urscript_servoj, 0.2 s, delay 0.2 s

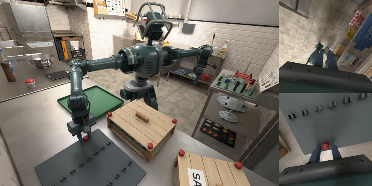R joints 59 91 -67 80 -88 81 -25, 358 -612 22, 1 0 -100, 25 -97 0, 32. L joints 112 53 -95 119 -73 94 -89, 380 202 166, 0 0 -100, 43 -90 0, 14. Torso joints 379. Base. Camera 827 -663 543, -69 52 -51, 57 82 8
servoj([1.0270, 1.5808, -1.1741, 1.4014, -1.5397, 1.4178, -0.4291]) # right
rq_move(181) # right
servoj([1.9473, 0.9332, -1.6647, 2.0741, -1.2776, 1.6435, -1.5503]) # left
rq_move(223) # left
set_torso([0.379])
set_base([0.000, 0.000, 0.0000])

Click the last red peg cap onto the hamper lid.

servoj([1.0263, 1.5808, -1.1745, 1.4015, -1.5392, 1.4152, -0.4290]) # right
rq_move(255) # right
set_base([0.000, 0.000, 0.0002])
